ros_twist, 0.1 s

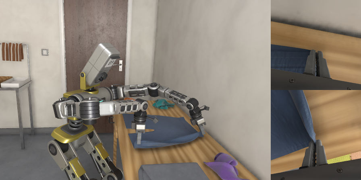R 424 -32 825, 0 -1 -100, 58 -82 1, 4. L 678 341 811, 35 27 -90, 61 -79 0, 4. Base. Camera 914 -916 1363, -50 83 -24, 85 52 5

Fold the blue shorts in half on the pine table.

right_twist: {linear: {x: -0.055, y: 0.071, z: 0.089}, angular: {x: 0.02, y: 0.03, z: -0.09}}
right_gripper: {position: 0.003}
left_twist: {linear: {x: -0.040, y: 0.042, z: 0.059}, angular: {x: 0.02, y: -0.04, z: -0.05}}
left_gripper: {position: 0.002}
cmd_vel: {linear: {x: 0.000, y: 0.000}, angular: {z: 0.00}}
